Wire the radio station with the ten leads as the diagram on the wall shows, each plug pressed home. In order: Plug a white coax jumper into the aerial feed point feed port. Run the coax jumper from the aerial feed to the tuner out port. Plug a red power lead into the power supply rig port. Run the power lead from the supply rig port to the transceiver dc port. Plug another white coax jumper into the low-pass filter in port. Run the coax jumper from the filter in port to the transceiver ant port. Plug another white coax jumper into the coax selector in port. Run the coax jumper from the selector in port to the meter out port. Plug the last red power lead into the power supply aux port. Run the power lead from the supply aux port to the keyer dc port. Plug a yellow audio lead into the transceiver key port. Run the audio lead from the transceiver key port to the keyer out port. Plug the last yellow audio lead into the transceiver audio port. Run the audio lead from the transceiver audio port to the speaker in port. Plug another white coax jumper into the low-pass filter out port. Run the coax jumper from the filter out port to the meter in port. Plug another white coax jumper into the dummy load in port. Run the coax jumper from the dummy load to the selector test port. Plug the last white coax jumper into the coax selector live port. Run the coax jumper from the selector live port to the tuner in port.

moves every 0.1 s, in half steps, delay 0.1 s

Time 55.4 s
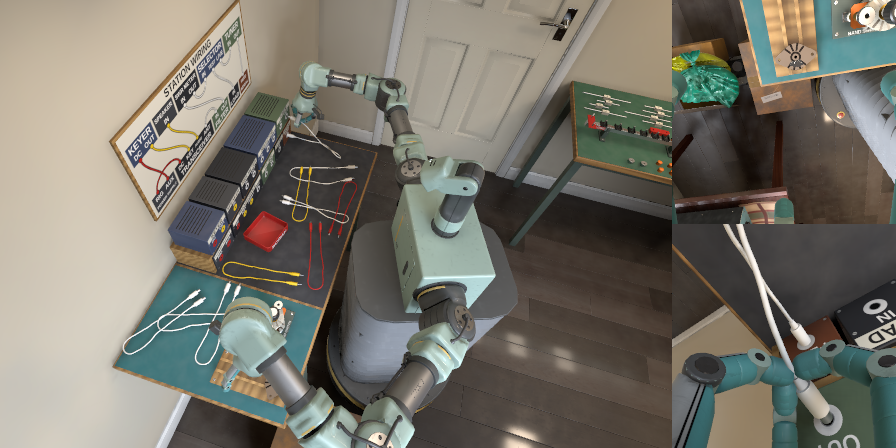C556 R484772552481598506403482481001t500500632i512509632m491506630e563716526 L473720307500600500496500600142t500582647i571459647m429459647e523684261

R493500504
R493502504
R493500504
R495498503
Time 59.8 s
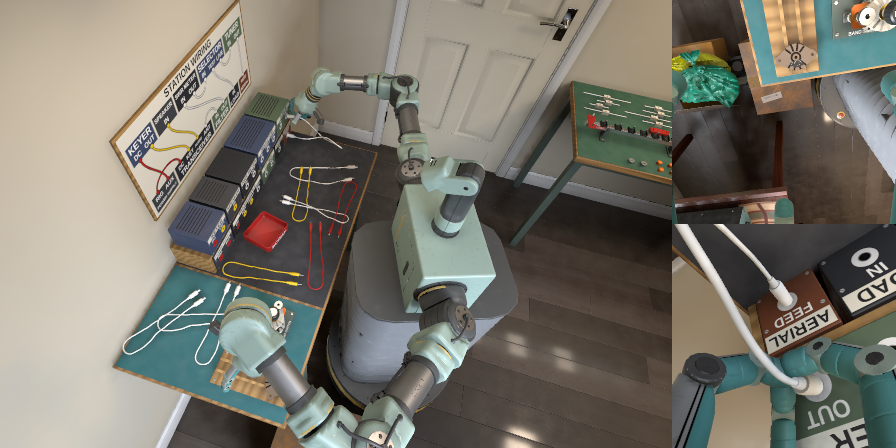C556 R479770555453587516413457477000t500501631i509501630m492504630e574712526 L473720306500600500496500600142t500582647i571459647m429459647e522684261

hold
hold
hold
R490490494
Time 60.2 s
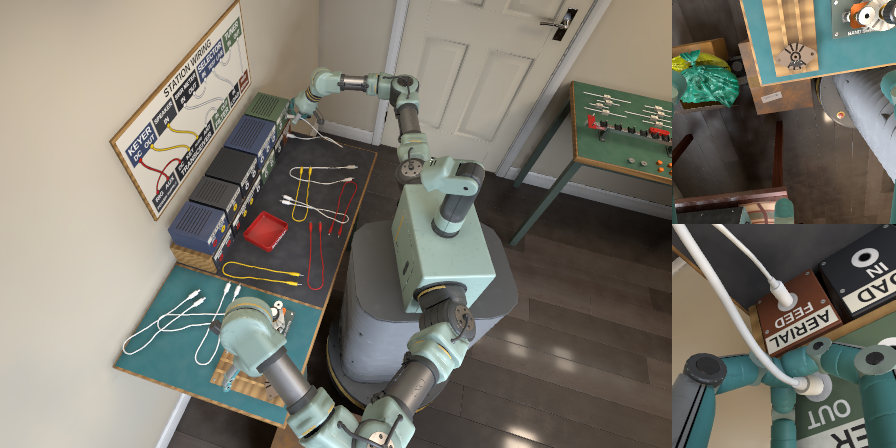C556 R479770555453587516413457477000t500501631i509501631m492504630e574713526 L474720307500600500496500600142t500582647i571459647m429459647e523684261

R485486492
R482484491
R479480488
R477480489
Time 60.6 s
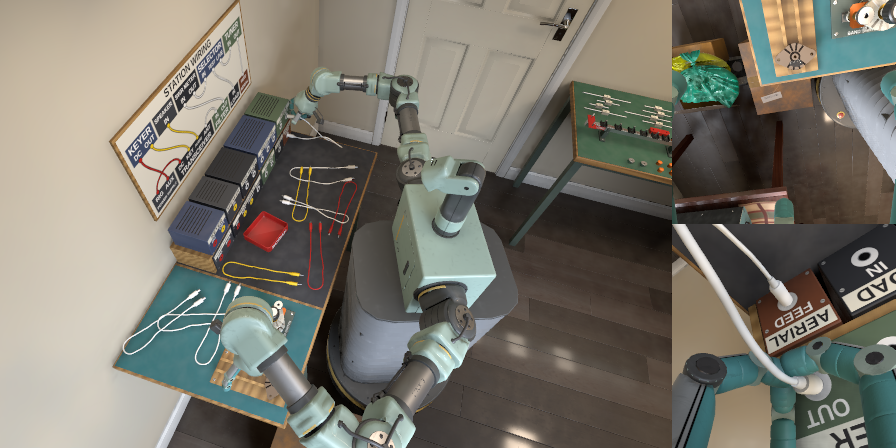C556 R479769555454587517412457478000t500501631i509500631m491504631e574713526 L474720307500600500496500600142t500582647i571459647m429459647e522684261

R476478487i473490472
R476478487
R474478488m524488473
hold
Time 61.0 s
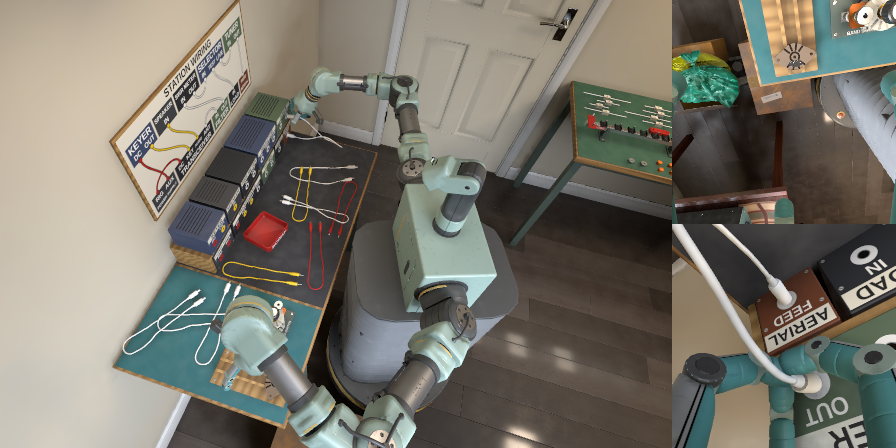C556 R478769555453587517412457478000t500500631i509499631m491503631e573713526 L474720307500600500496500600142t500582647i571459647m429459647e522684261

R474478488t500521480
R472480489
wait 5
R472482489
R472484489
hold
R471484487
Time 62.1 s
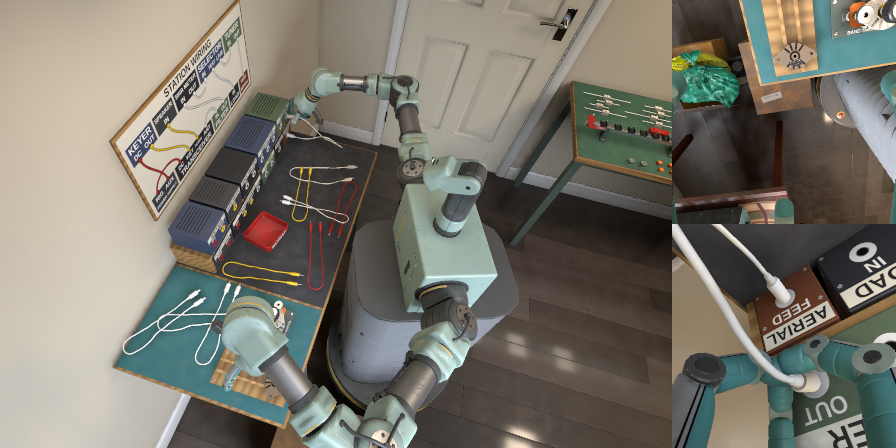C556 R478769555452586518413456479000t500500631i510498631m491502631e573713526 L474720307500600500496500600142t500582647i571459647m429459647e522684261

R471484485
R470482484
R470480484
R470478484
R470476484
R471476485
hold
R471476485
hold
Rm525489472
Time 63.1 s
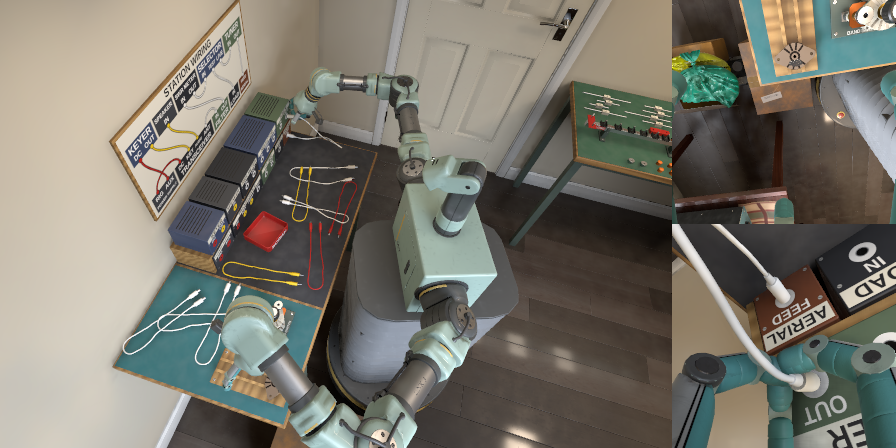C556 R478769555453587517412457479000t500500632i510497631m491501631e573713526 L474720307500600500496500600142t500582647i571459647m429459647e522684261

Ri472492471
hold
R470474488
R471474490i472492471
R471476492
R472478493t500522479
R472480493
R474482493
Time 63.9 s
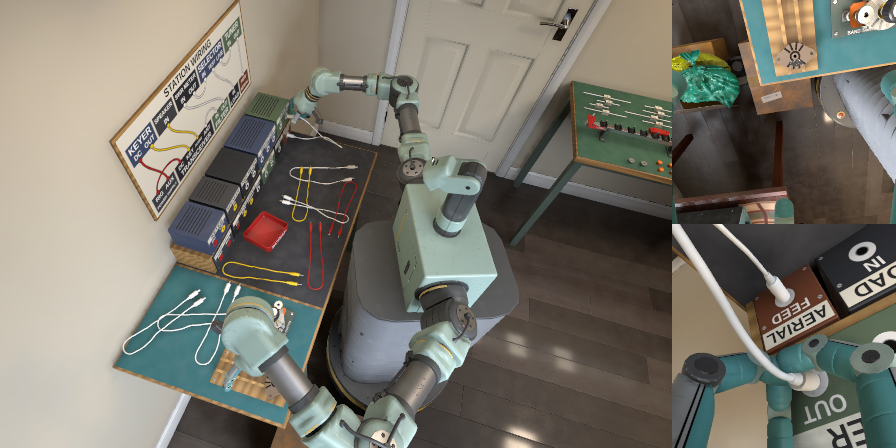C556 R478769555453586517413456478000t500500632i510497631m491501632e573713526 L474720307500600500496500600142t500582647i571459647m429459647e522684261

R474484493
R473484491
R472482489
R471480487
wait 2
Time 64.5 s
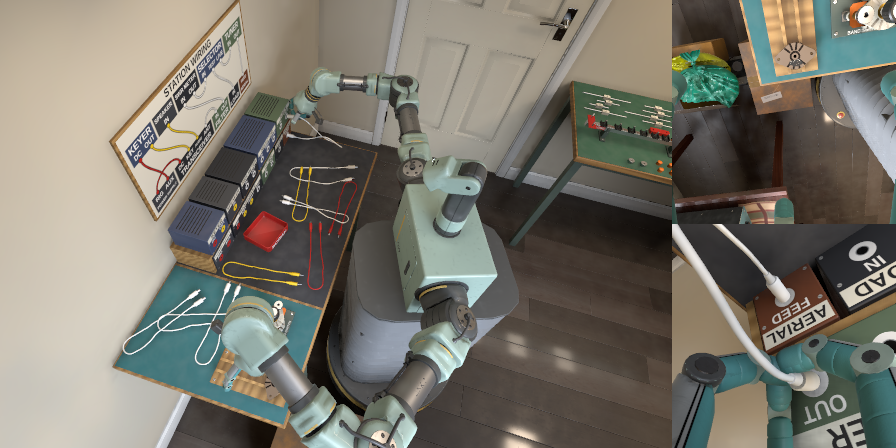C556 R478769555453586518413456478000t500500632i510497631m491501632e573713526 L474720307500600500496500600142t500582647i571459647m429459647e522684261

hold
R501488488497496499500
R502482481496494500500t500520481i473493474m523491475
R507482479t500519483i474493476m522491477
R508480476i475493477m521491478
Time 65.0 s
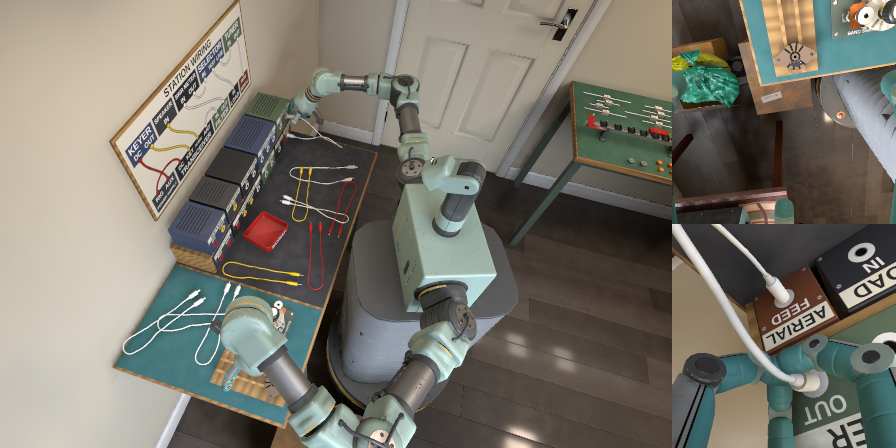C556 R478769555452587516413456477000t500501631i507497631m491502631e575712526 L473720307500600500496500600142t500582647i571459647m429459647e523684261

R513480476t500517485i478495479m521491480
R516480474
R519480475t500516485i479495480m520491480
R519486480499498498500t500515485
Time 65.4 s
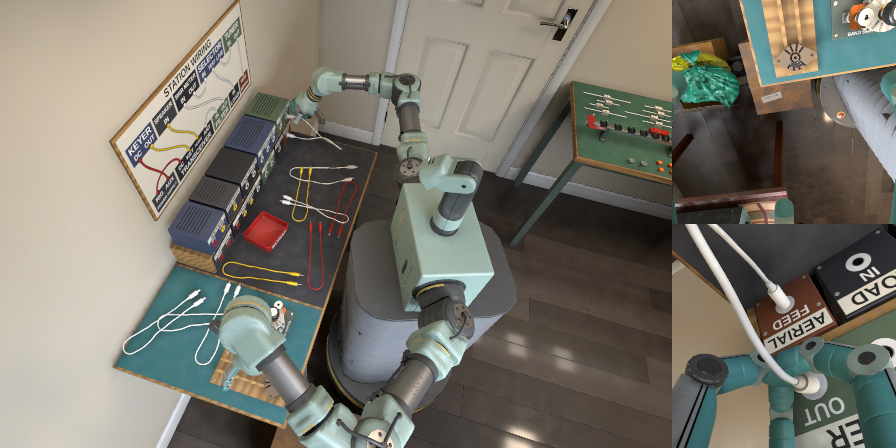C556 R481768553453587515413457477000t500502632i508496631m491503632e578711526 L474720306500600500496500600142t500582647i571459647m429459647e523684261

R518490482496500493500m520491481
R520494486493500486500t500515486i478496481
R522502496490504471500t500514487
R520510499484504459500t500513487m519490482
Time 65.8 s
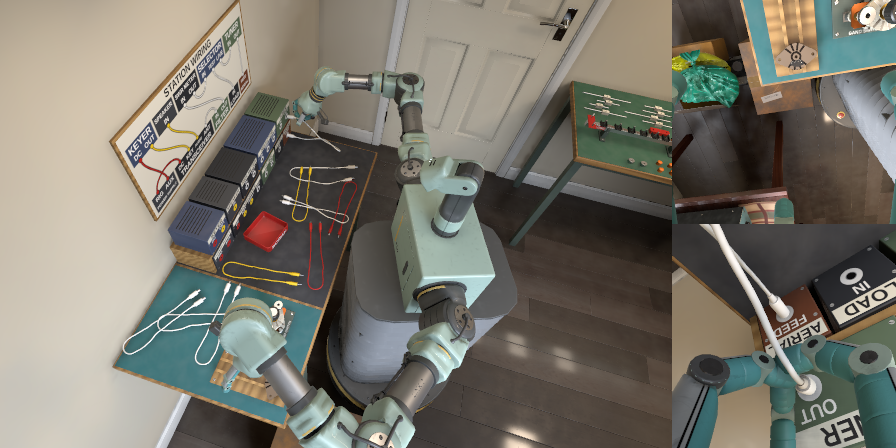C556 R484768551457589513411460478000t500503631i509497632m491505631e577711526 L474720306500600500496500600142t500582647i571459647m429459647e523684261

R515512499484504459500t500510490i481497485m516492487
R511510499488502466500
Rt500511489i479496483m518490485
R505498497497500490500t500508492i483498487m514493489
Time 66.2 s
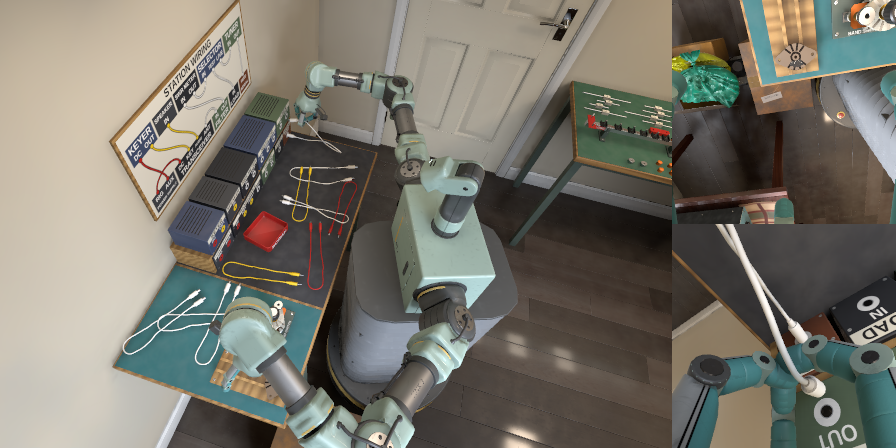C556 R487770551478597506404479483000t500503631i509498632m491505631e567715526 L473720307500600500496500600142t500582647i571459647m429459647e523684261

hold
Rt500510490i481497485m516491487
Rt500511489i479495483m518490485
Rt500513488i477495481m520489483
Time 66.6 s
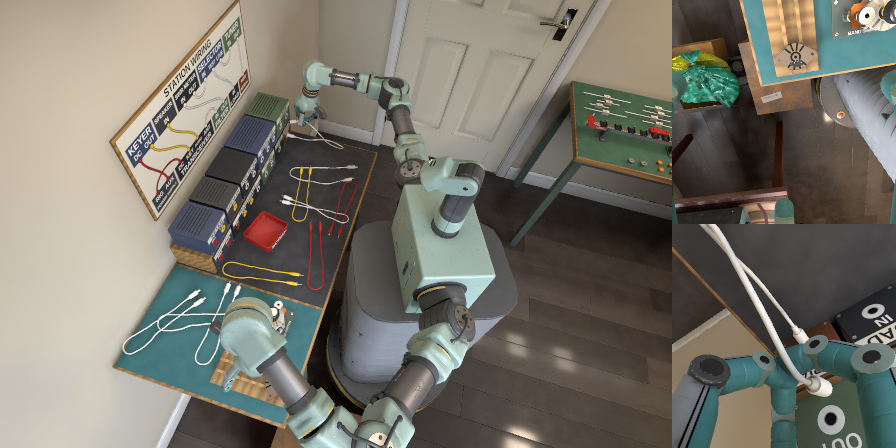C556 R487770551481598505403482483000t500503631i509498631m491505631e566715526 L474720306500600500496500600142t500582647i571459647m429459647e523684261

hold
R502496499t500511490i479496484m518490486
Rt500511489i478495482m519489484
Rt500510490i480496484m517490486
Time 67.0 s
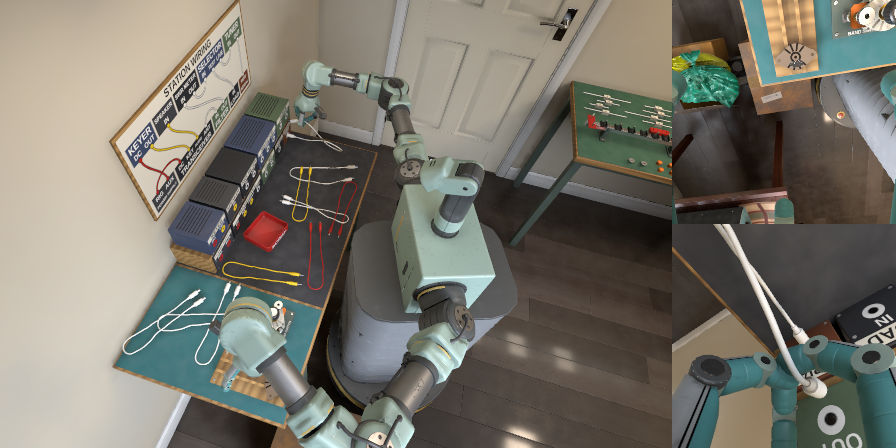C556 R487770551481598505403482483000t500504631i509498631m491505631e566715526 L473720307500600500496500600142t500582647i571459647m429459647e523684261

Rt500511489i479495483m518490485
Rt500512488i478494481m520489483
hold
hold
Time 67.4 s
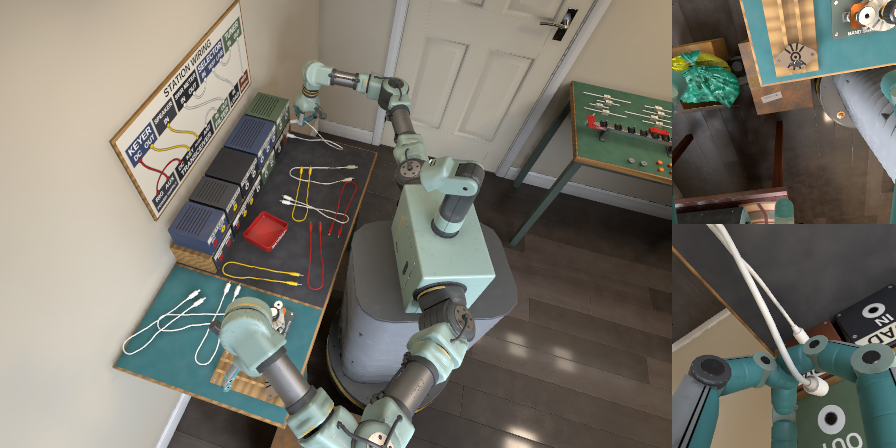C556 R487770551481598505403482483000t500504631i509498631m491505631e566715526 L473720307500600500496500600142t500582647i571459647m429459647e523684261

Rt500509491i482497486m515491488
Rt500507494i484498490m513493491
Rt500504496i488500493m509495494
R505498496t500506494i485499490m512494492
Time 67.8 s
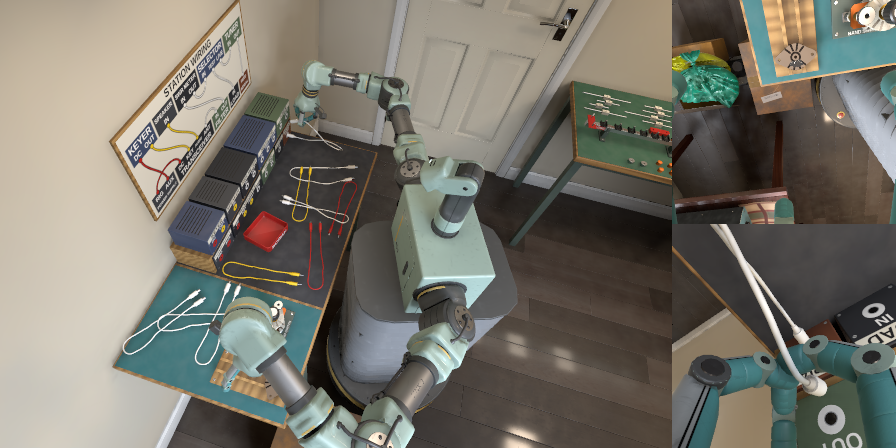C556 R487770551481598505403482483000t500503631i510498632m490505631e566715526 L473720307500600500496500600142t500582647i571459647m429459647e523684261

R508506489501502497500t500508493i483497488m514492490
R514516478501502493500t500510490i481496485m516491487
R520532459498500487500t500511489i479495483m518490485
R527544447497500484500t500512488i477494481m520489483
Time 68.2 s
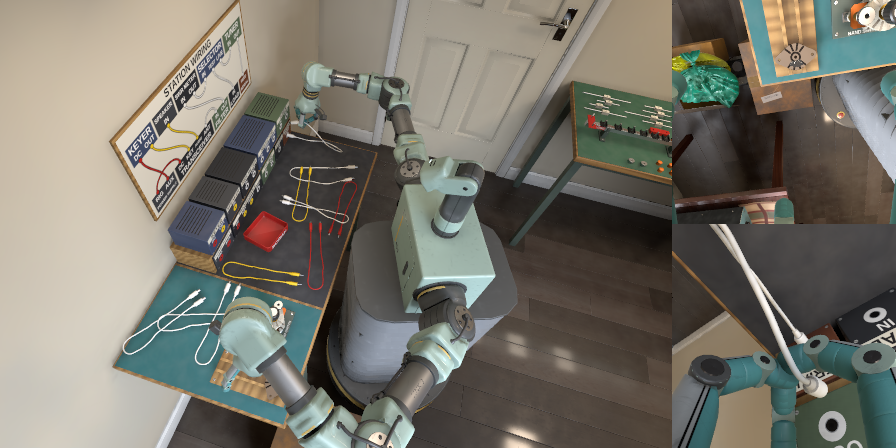C556 R488772549483598505403484484000t500504631i510498631m490505631e567715526 L474720307500600500496500600142t500582647i571459647m429459647e523684261

R530552439496500482500t500510490i480496484m517490486
R530554443495500485500t500507494i484498490m513493491
R524552453496500487500t500504496i488500493m509495494
R520550464496500491500
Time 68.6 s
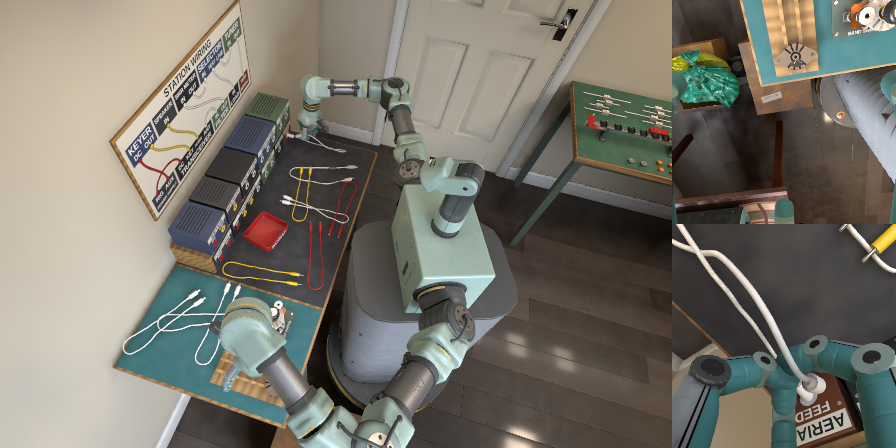C556 R494783539494600503401494484000t500504631i510498632m490505631e567715526 L473720306500600500496500600142t500582647i571459647m429459647e523684261

R515548471496500493500t500505495i486499491m511494493
R513546476497500495500t500507493i484498489m513493491
R511544477497500495500t500505495i486499491m511494493
R510540480499500494500t500504496i487500493m510495495
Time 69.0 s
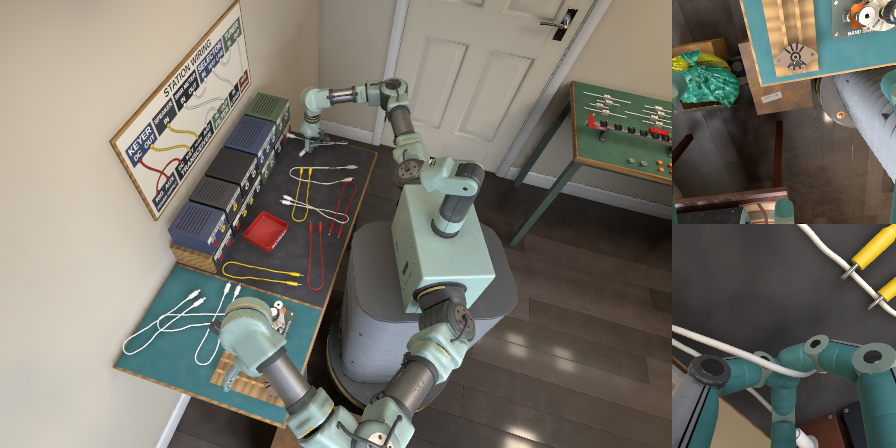C556 R496791535497600501401497484001t500503631i510498632m490505631e566716526 L473720307500600500496500600142t500582647i571459647m429459647e523684261

R508532485
R506520490
R504510494m510495494
hold
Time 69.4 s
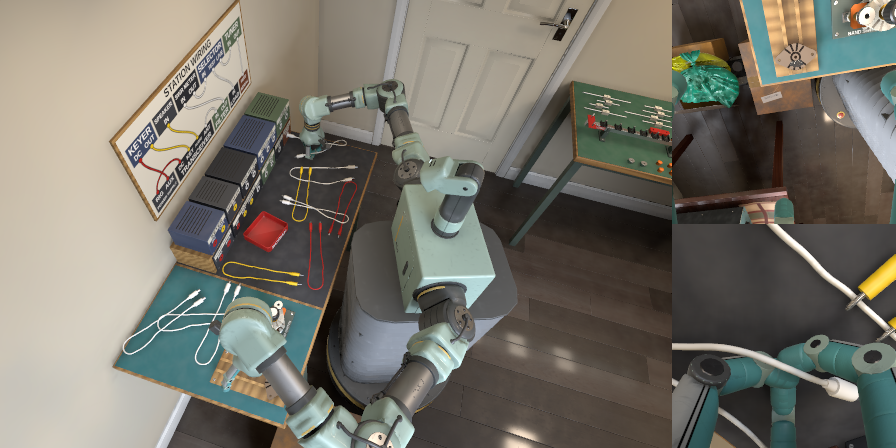C556 R497796532500600501401500484000t500503631i510498632m490505631e565717526 L473720307500600500496500600142t500582647i571459647m429459647e523684261

hold
hold
R502496499t500503496i489499493m509496495
R502496499498500501500t500491501i497504498m501500499
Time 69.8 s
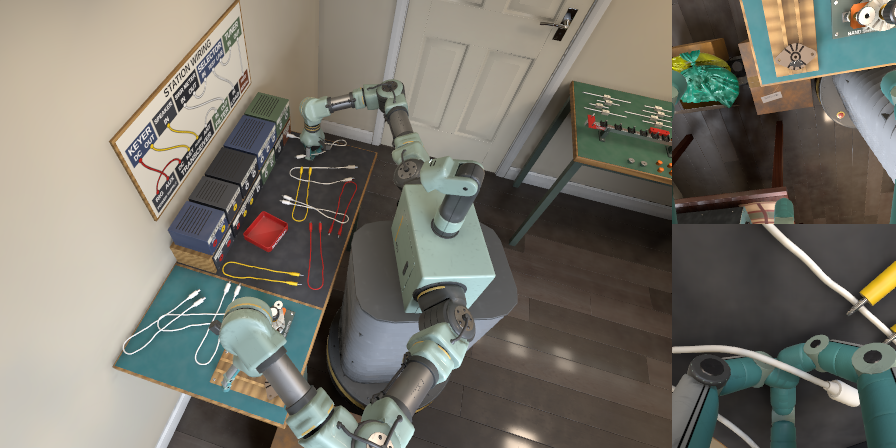C556 R497797532500600501401500484000t500503631i510498632m490505631e565717526 L473720307500600500496500600142t500582647i571459647m429459647e523684261

Rt500478504i512513503m488508504
Rt500469505i520518504m481513505
Rt500470505i518516504m482512505
Ri511510502
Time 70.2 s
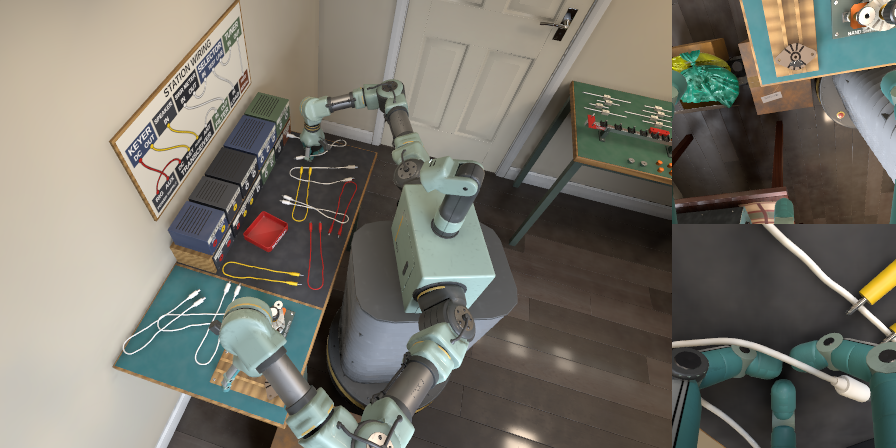C556 R497797532499600500401499484033t500478635i523511635m478513635e565717526 L473720307500600500496500600142t500582647i571459647m429459647e523684261

hold
Rt500497500
hold
R502492499t500500499
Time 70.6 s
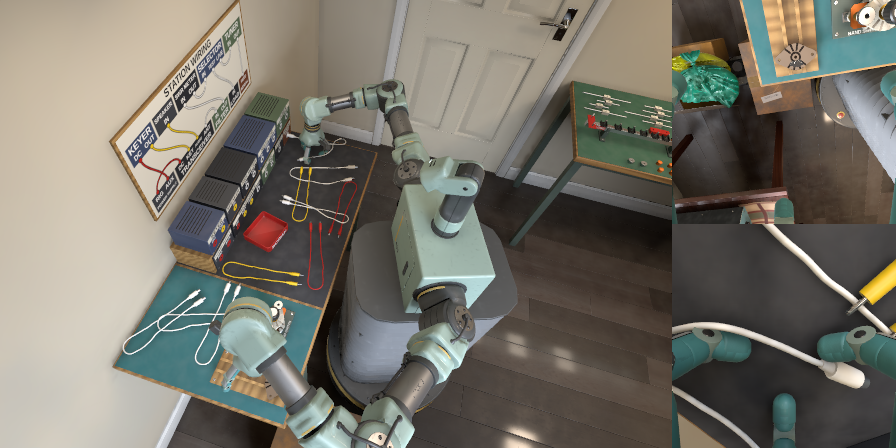C556 R497797532499600500401499484053t500466636i530517636m470518636e565717526 L473720307500600500496500600142t500582647i571459647m429459647e523684261

R502482499t500499500
R502470499
R504456498
R503444496
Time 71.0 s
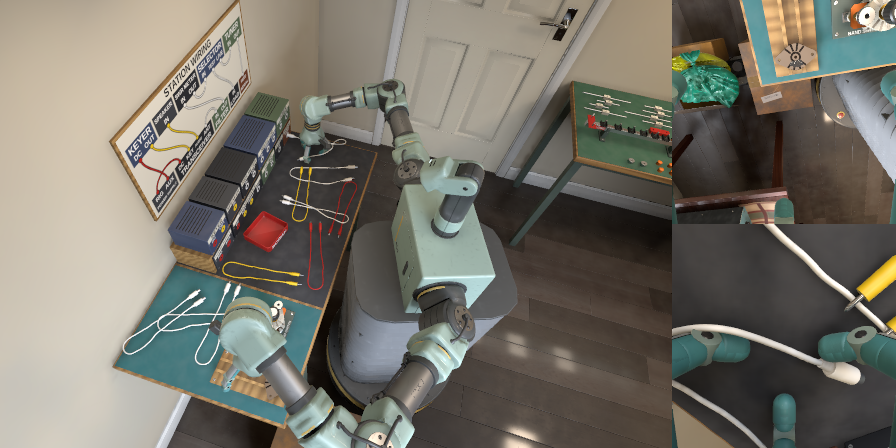C556 R497794532499600500401499484054t500465636i530518636m470518636e566716526 L473720307500600500496500600142t500582647i571459647m429459647e523684261

R507432496
R509422496
R517410494
R521400492499500498500
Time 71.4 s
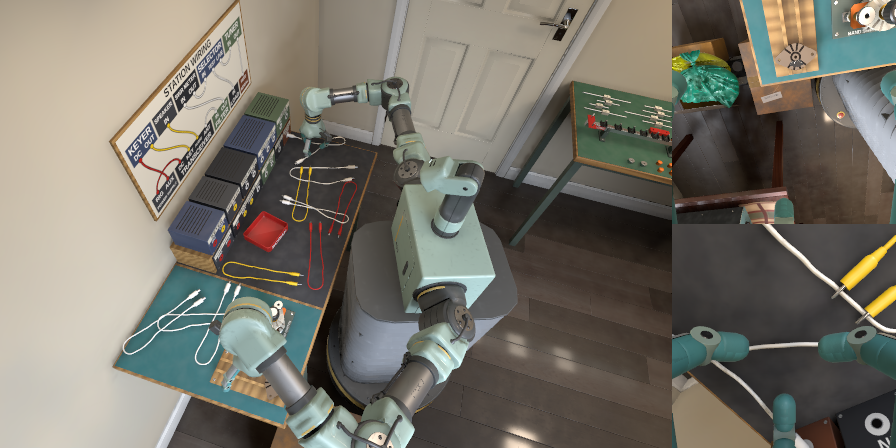C556 R498783532499600500401499484054t500465636i530518636m470518636e569714526 L473720307500600500496500600142t500582647i571459647m429459647e523684261

R524396490
R524400490e516494501
R521418492
R515440495
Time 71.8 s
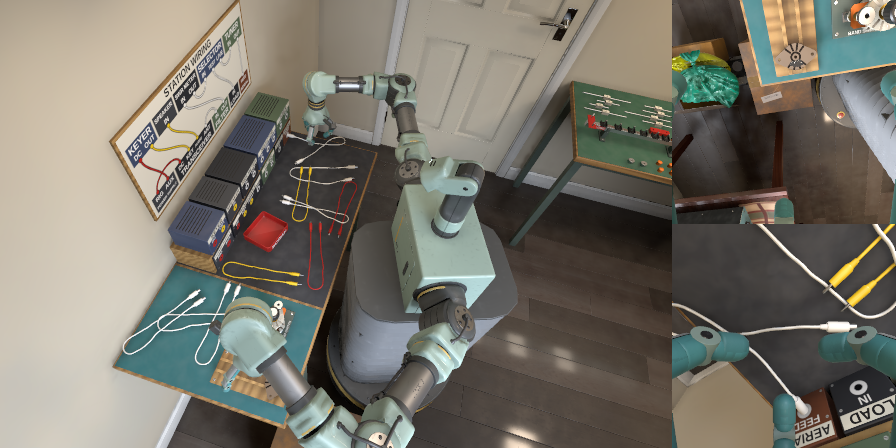C556 R502766530500600500401500484054t500465636i530518636m470518636e572711526 L474720306500600500496500600142t500582647i571459647m429459647e523684261

R510468497
R505484497
hold
hold
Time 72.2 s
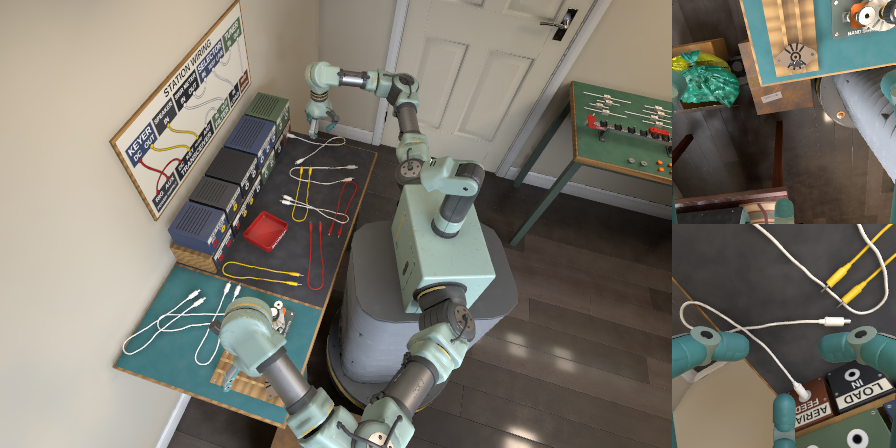C556 R503760530500600499401500484054t500465636i530518636m470518636e573711526 L473720307500600500496500600142t500582647i571459647m429459647e522684261

hold
R496504497502488499500t500503498i497498497m503498497
R488510495502472499500t500513496i490494496m510494496
R474520493500448500500m510494497
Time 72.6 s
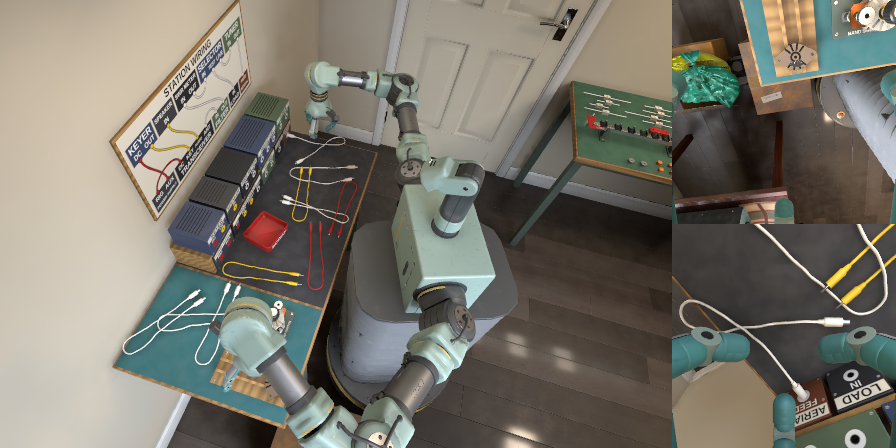C556 R502762530501600500403501475040t500472634i524514633m475514633e572712526 L474720307500600500496500600142t500582647i571459647m429459647e523684261

R464528491500426500500t500508498i492495499m508495499
R455534491501410502500m505497500
R453538490501404502500t500501500i497498500m503498500
R452538488501404502500t500505499i498499498m502499498
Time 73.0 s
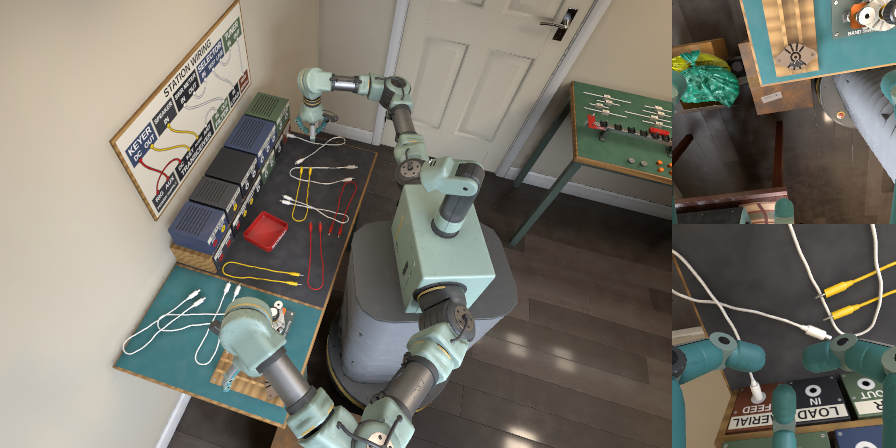C556 R495767529500600500424500436028t500477633i519511633m482511633e565715526 L473720307500600500496500600142t500582647i571459647m429459647e523684261

R456534488500408500500t500510496i492495494m508495494
R463528489500424500500t500501499i496498498m504498498
R476518492500444500500t500504497i490494495m510494495
R487510495501468502500t500496502i504502503m496502503
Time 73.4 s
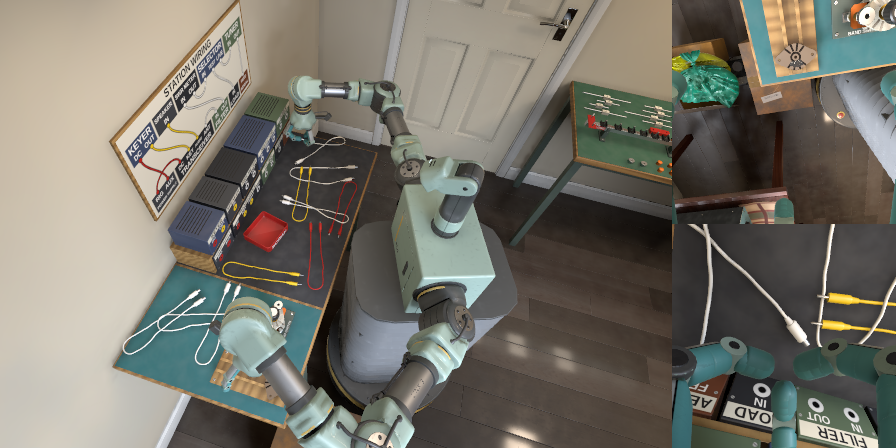C556 R488773527501600500461500408015t500482630i512507629m488507629e558719525 L473720307500600500496500600142t500582647i571459647m429459647e523684261

R496502497
Rt500497503
Rm497502502
hold
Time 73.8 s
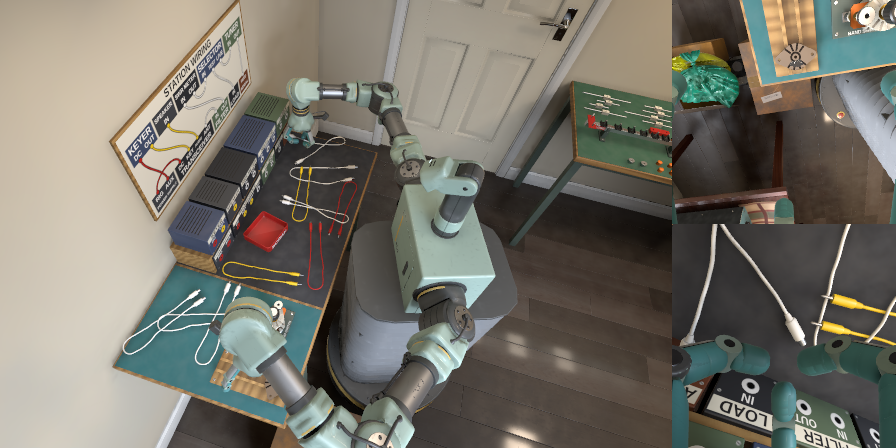C556 R487774527500600500467500406024t500480633i517510632m483510633e558719525 L474720306500600500496500600142t500582647i571459647m429459647e523684261

Ri500500501
R502502499
R502514499
R502534499500502500500
R501558497500504500500
R501574497500506500500
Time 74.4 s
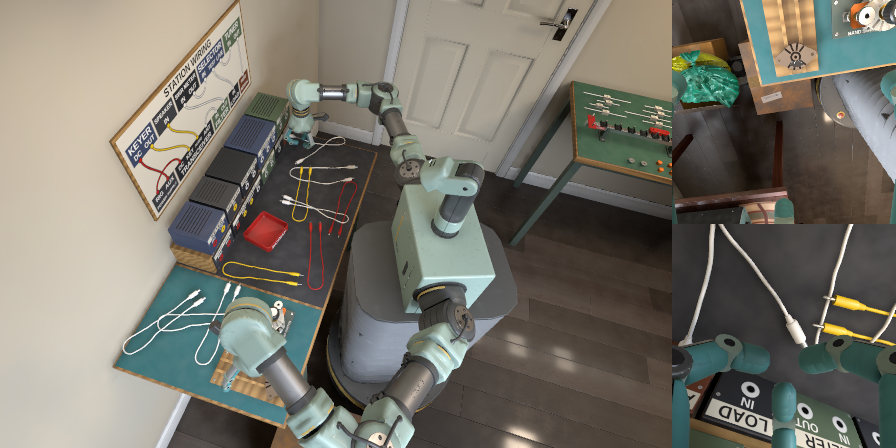C556 R487779527500600500466500406023t500480633i517510633m483510633e558720525 L474720306500600500496500600142t500582647i571459647m429459647e523684261

R501582497500506500500
R502574499
R502558499
R502542499
